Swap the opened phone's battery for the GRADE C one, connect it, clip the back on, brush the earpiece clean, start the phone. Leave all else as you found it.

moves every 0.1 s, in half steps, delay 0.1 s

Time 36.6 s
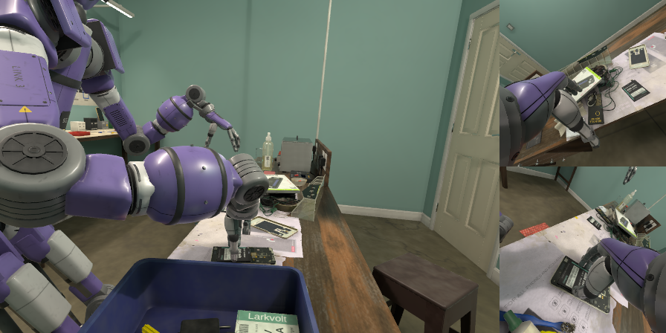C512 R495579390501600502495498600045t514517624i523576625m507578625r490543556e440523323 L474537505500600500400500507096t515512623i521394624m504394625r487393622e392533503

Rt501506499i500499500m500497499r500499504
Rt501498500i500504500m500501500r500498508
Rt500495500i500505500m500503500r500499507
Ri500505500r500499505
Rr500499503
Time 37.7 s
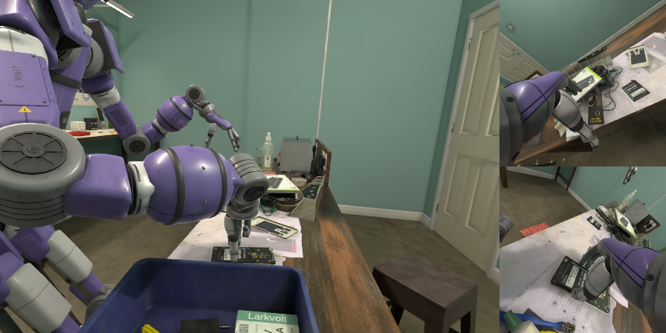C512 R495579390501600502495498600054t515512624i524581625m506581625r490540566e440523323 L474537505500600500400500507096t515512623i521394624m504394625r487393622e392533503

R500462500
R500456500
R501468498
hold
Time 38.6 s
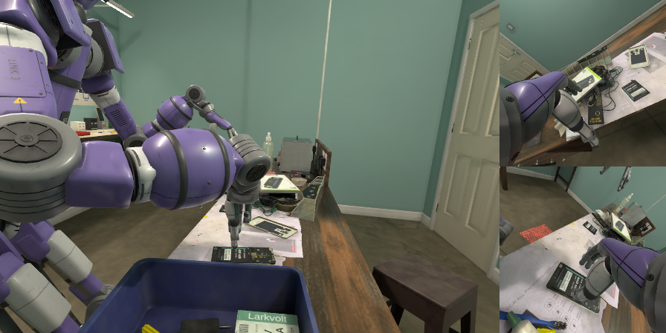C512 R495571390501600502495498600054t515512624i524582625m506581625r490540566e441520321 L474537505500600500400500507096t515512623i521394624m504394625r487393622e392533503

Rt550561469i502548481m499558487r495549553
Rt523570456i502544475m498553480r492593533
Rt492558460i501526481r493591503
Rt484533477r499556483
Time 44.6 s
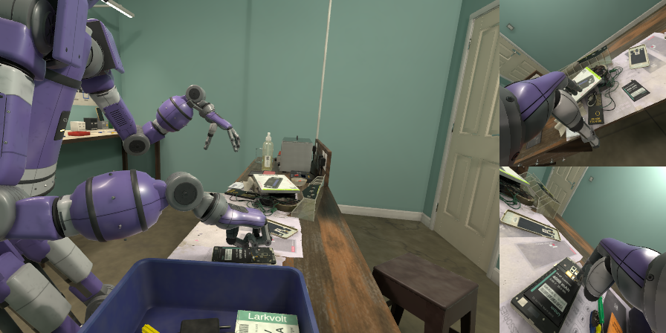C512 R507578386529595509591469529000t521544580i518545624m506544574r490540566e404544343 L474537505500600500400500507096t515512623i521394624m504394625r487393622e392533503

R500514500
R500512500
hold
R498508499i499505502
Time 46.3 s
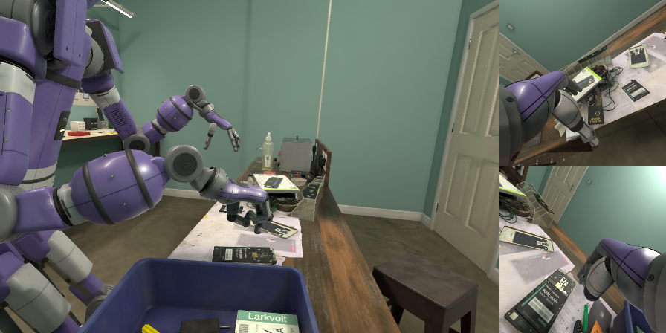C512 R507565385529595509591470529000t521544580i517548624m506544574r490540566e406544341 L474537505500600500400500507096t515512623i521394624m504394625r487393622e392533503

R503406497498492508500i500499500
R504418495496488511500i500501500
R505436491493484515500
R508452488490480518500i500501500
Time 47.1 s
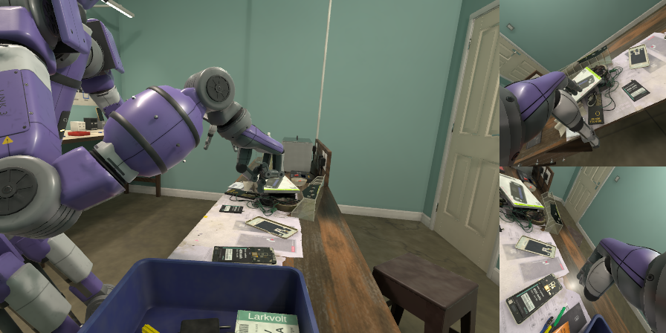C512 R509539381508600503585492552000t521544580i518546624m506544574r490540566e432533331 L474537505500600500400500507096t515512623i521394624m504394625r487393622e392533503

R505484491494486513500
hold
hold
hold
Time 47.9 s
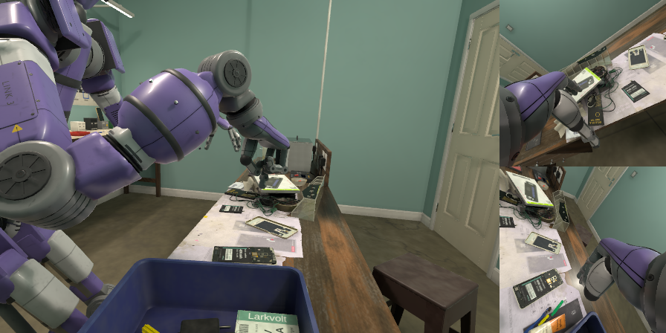C512 R509537378500600500582500558000t521544580i518548625m506544574r490540566e439528329 L475536504500600501400500509096t515512623i521394624m504394625r487393622e393533503

B503515447
B504518437
B505520430
B505521429
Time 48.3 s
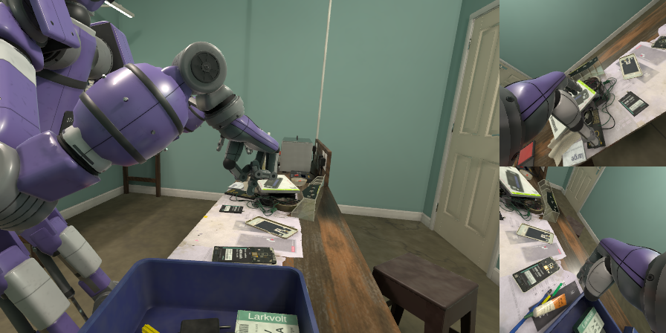C512 R502537364500600500590500544000t521544580i518548625m506544574r490540566e426528327 L489537493500600501403500525096t515512623i521394624m504394625r487393622e406533506

B505520431
B504517439
B504514449
B503511463
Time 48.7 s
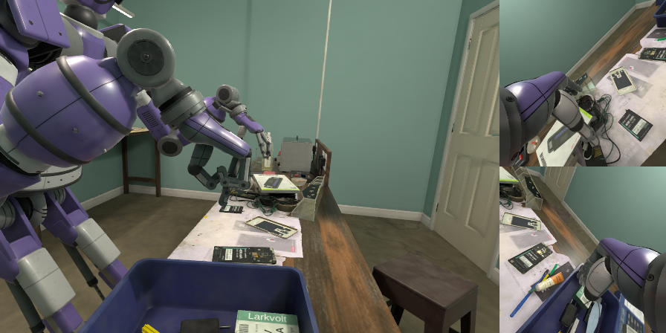C512 R490537349500600500597500525000t521544580i518548625m506544574r490540566e408528327 L503537478500600500410500543096t515512623i521394624m504394625r487393622e425533507

B501507477
hold
hold
hold
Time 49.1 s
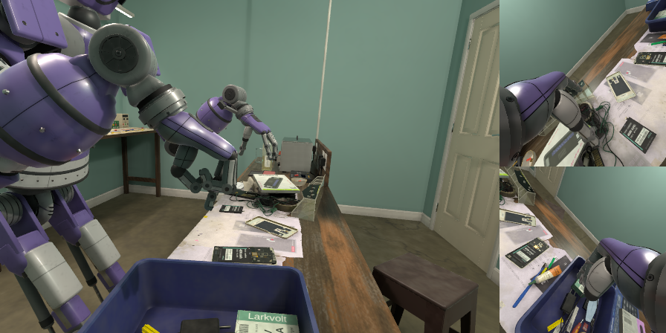C512 R487537345500600500598500520000t521544580i518548625m506544574r490540566e402528328 L507537474500600500412500548096t515512623i521394624m504394625r487393622e432533506

R502500500
hold
hold
hold
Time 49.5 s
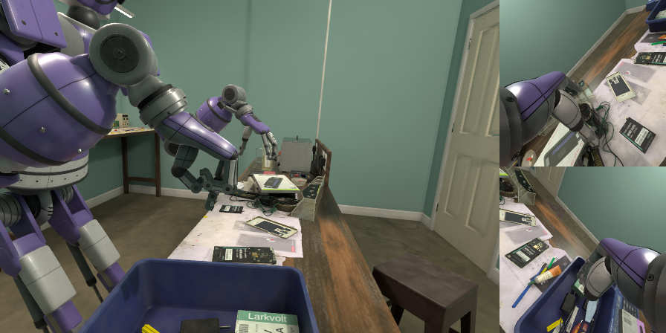C512 R487537345500600500598500520000t521544580i518548625m506544574r490540566e402528328 L507537473500600500412500548096t515512623i521394624m504394625r487393622e431533506

hold
Rt500500505i499506502m500500502
Rt499495525i499524505m499503518
Rt496473541i501540503m499516538
Rt495449537i503546499m500548546
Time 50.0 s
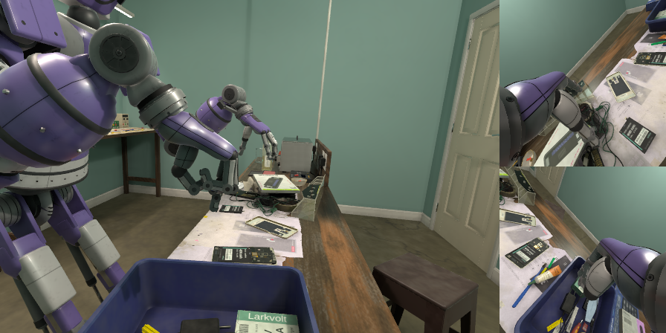C512 R487537345500600500598500520000t520543595i517561628m505544585r490540566e402528328 L507537473500600500412500548096t515512623i521394624m504394625r487393622e432533506

Rt496452520i506535496m501559532
Rt498467503i506521496m501542513
Rt499486497m501523501
hold
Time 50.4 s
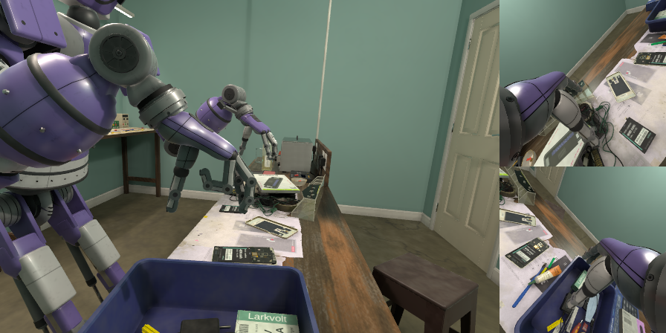C512 R487537345500600500598500520096t515491624i523604625m506600626r490540566e402528328 L507537473500600500412500548096t515512623i521394624m504394625r487393622e432533506

Rt500498499
R500500502t500505502i500499501m500498500
R508508531500492500500t500511501i500493501m500492500 L500500498
R517516568500484500500t500516501i500488501m500488500 L501500494
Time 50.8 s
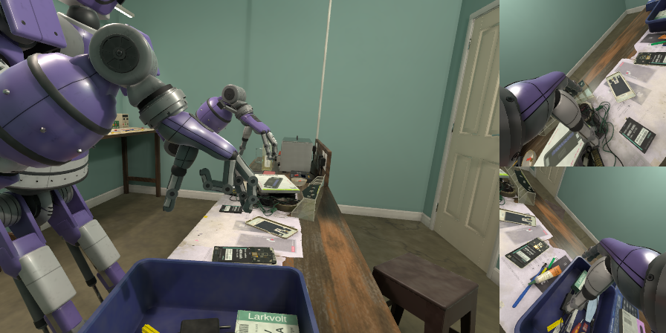C512 R487537346500600500598500520096t515490624i524604625m506605625r490540566e402528328 L507537473500600500412500548096t515512623i521394624m504394625r487393622e432533506

R523520590500480500500t500513500i500487500m500488500 L501500492
R524522596500480498500t500505500i500489500m500489500 L501500492
R522522596502478498500t500503500i500496500m500495500
R522522596502478500500t500502500m501500500
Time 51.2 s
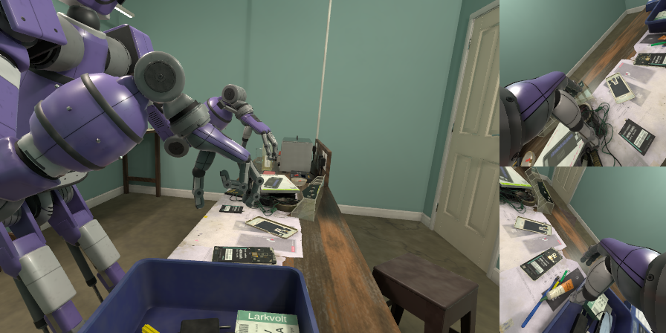C512 R492541365501600500594500534071t515504624i524589625m506590625r490540566e408531334 L507537472500600500412500548096t515512623i521394624m504394625r487393622e432533505

R524520592500480500500t500507500i500499500m500499500r500500499
R524522596500480500500t500501500i500499500r500499500
R522522596502478498500t500504500i500498500m500497500r500500499
R522522596502478498500t500498500r500500501
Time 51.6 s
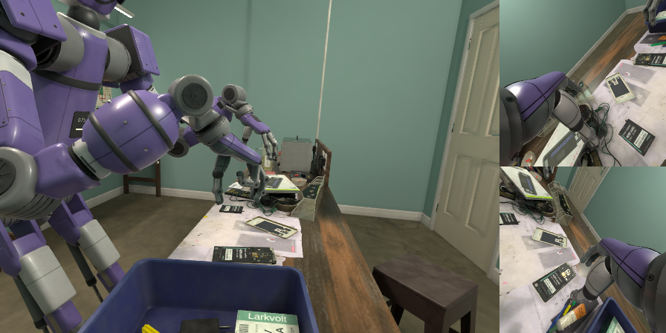C512 R497546385500600500588500548065t515508624i524588625m506589625r490540566e416533343 L507537472500600501412500548096t515512623i521394624m504394625r487393622e432533505

R522522594502478498500m500499500e533506556 L500500498
R522522594500480500500
R522522596500480500500e536494546
R524520596502478498500t500499500e545478523
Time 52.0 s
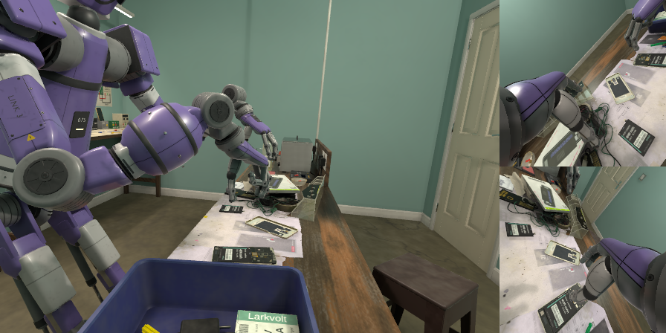C512 R501551405500600500579500561066t515507624i524587626m506588625r490540566e424534355 L507537471500600501412500548096t515512623i521394624m504394625r487393622e432533505

R524524594502478498500e549466508
R521530588502482500500e548466516
R520540582502484500500e533482536
R518554576502486500500e521496552
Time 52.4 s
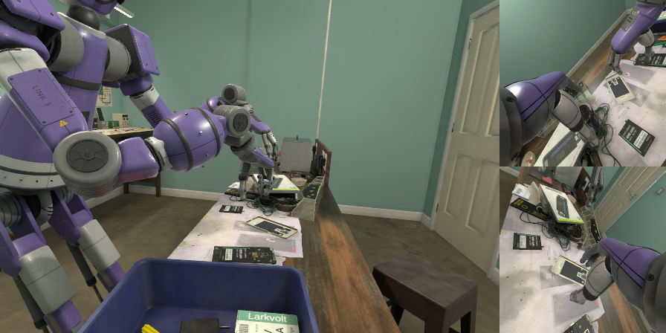C512 R507557425501600501569499573066t515506624i524587626m506588625r490540566e434528360 L507536471500600501412500548096t515512623i521394624m504394625r487393622e432533505

R517564574502488500500
R516566566502490498500
R510546545
R504520518
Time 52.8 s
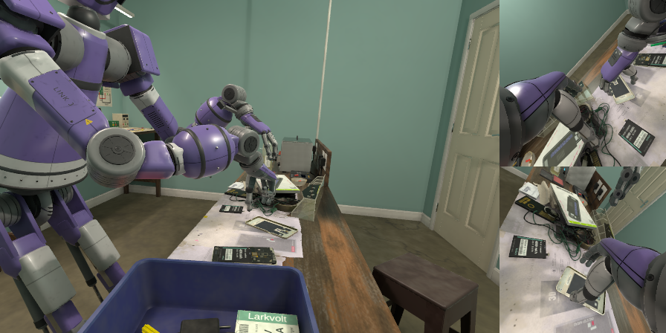C512 R510570440501600501562499578066t515506624i524587626m506588625r490540566e439527372 L507537472500600501412500548096t515512623i521394624m504394625r487393622e432533505

hold
L500500500
hold
R500514498
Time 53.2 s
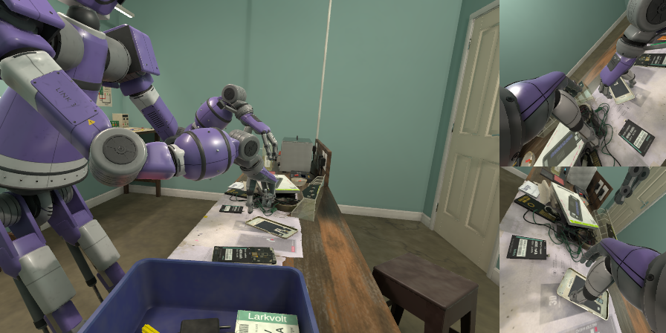C512 R510571441501600501562498578066t515506624i524587626m506588625r490540566e439527374 L507536471500600500412500548096t515512623i521394624m504394625r487393622e432533505

R500532498
R500540498
R500536500
R500530500
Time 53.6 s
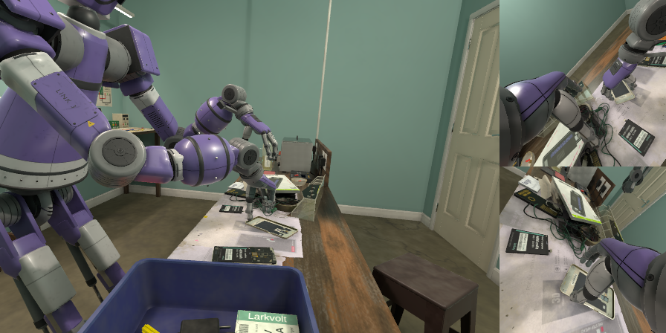C512 R510577440501600501562498578066t515506624i524587626m506588625r490540566e438528375 L507537472500600500412500548096t515512623i521394624m504394625r487393622e432533505

R500520500
R500510500
hold
hold
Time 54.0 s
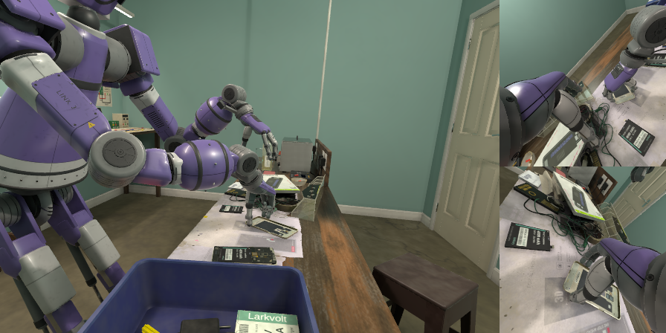C512 R510580440501600502562498578067t515506624i524587626m506588625r490540566e437528376 L507536472500600500412500548096t515512623i521394624m504394625r487393622e432533505

Ri500499500m500498500
Ri500495500m500495500
hold
Rm500501500
Ri500495500
Ri500495500m500502500
hold
Ri500495500
Rt500506500i500497500m500497500r500500499
Rt500509500i499496499m500496499r500500497
Rt501510500m500496499
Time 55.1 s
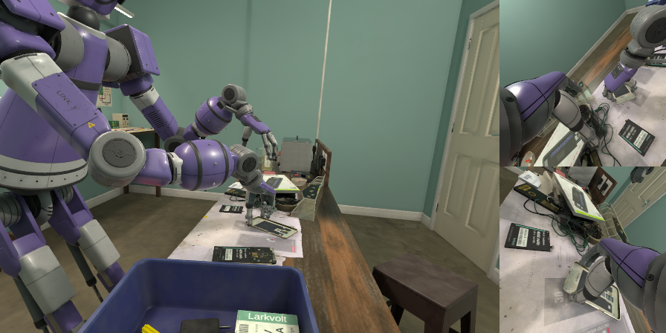C512 R511580441501600502562498578062t515507624i524581626m506586625r490540566e437528376 L507537472500600500412500548096t515512623i521394624m504394625r487393622e432533505

Rt501510500i499495500m500497500r500500497
Rt501508500m500497500r500500497
Rt501509500i500494500r500500497
Rt501510499m500496499r500500497
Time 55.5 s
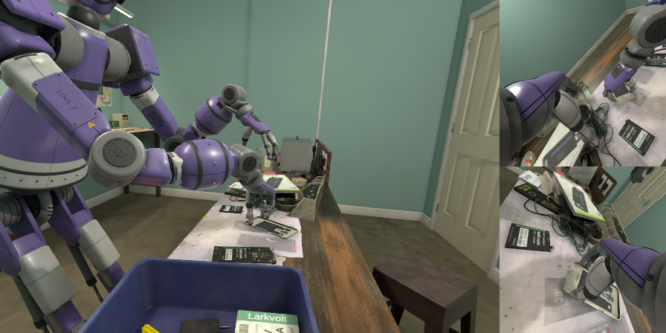C512 R510580441501600501562498578057t515511624i524581626m506584625r490540562e437528376 L507537472500600500412500548096t515512623i521394624m504394625r487393622e432533505

Rt501511499i500493499r500501497
R500498498t501512499i499492499m500495499
R500490498t501513499m500494499r500501498
R500484500
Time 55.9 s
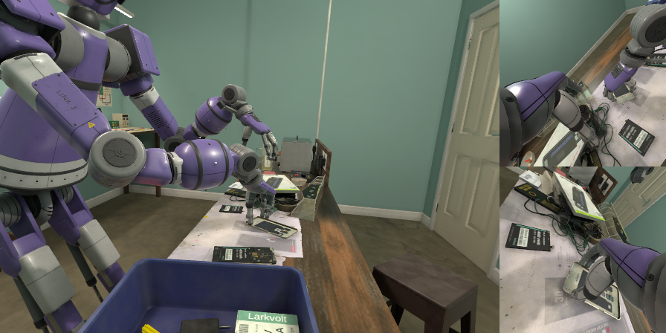C512 R510580440501600501562498578056t514511624i524581625m507584625r490541559e437528376 L507537472500600500412500548096t515512623i521394624m504394625r487393622e432533505

R500480500t501514499r500501498
R500480500
R502480500
R502484502
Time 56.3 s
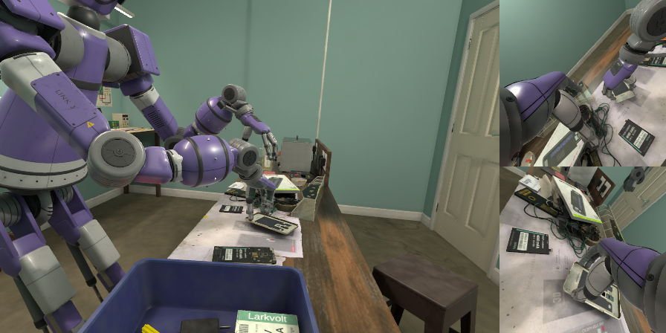C512 R510576440501600502562498578056t514511624i524581625m507584625r490542557e437528375 L507536472500600500412500548096t515512623i521394624m504394625r487393622e432533505

hold
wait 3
Li501500500r500505501
Lm501500500r500528499
Li502500500m502500500r501560478
